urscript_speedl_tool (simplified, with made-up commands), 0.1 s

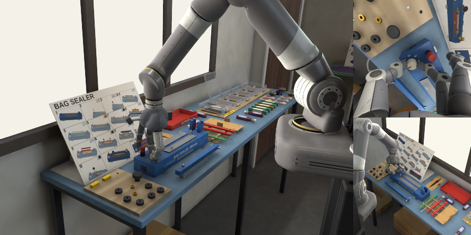R -68 524 1077, -1 100 2, -37 -2 93, 20, tips 0 -23 174, 30 94 176, 0 20 176, -30 94 176. Base. Camera 595, 1 34 94, 100 -3 0

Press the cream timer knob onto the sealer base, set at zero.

speedl(in_tool([0.000, 0.000, 0.000, 0.00, 0.00, 0.00]), a=5)
rq_move(246)
set_thumb([0.000, -0.031, 0.015])
set_index([0.000, -0.015, 0.006])
set_middle([0.000, 0.041, 0.030])
set_ring([0.000, -0.017, 0.006])
set_base([0.000, 0.000, 0.00])
